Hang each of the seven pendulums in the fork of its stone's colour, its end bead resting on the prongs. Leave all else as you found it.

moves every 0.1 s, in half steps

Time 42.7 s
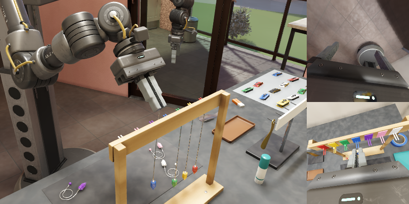C529 R507580382549570448427500432006e421581431 L534635604500600500474500403110e499541645

hold
hold
hold
hold
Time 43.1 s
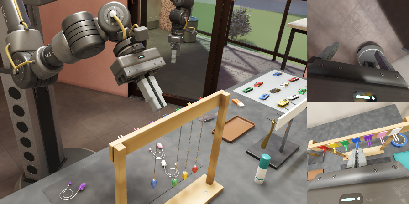C529 R507580382549570448427500432006e421581431 L534635604500600500474500403110e499541645

R504500498
R507500493
R511498489500502500500
R513498485
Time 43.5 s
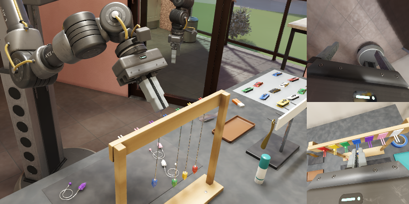C529 R509580381549570448427500432006e421579429 L534635604500600500474500403110e499541645

R515500485
R515502485
R513500487
R509502489
